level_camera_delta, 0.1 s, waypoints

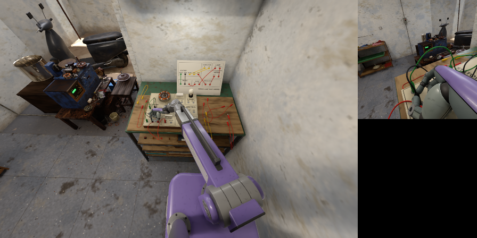R -204 735 509, -50 67 -55, -74 0 67, 0, tips 19 36 105, 20 56 103, 7 32 75, -8 29 69, -16 30 60. Base. Head 2 55. Camera 1666, 0 82 58, 100 0 0

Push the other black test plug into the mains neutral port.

R500502500500500500500t501518487i503485488m500500497r500500496l500500500
